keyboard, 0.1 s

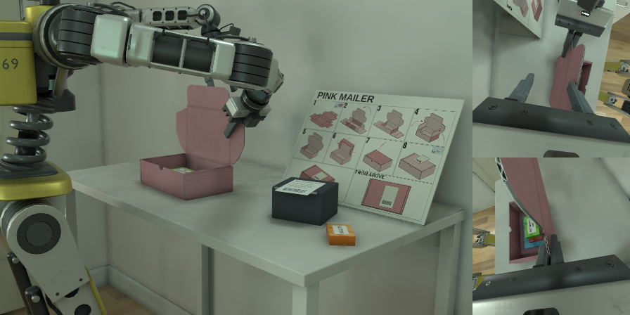R -16 214 1417, -44 71 55, 79 2 61, 2. L -38 101 1516, 21 93 -32, -79 -3 -61, 66. Base. Camera 1172, 0 19 98, 100 0 0

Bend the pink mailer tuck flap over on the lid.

R> x2 L> a4 f2 s3 z8
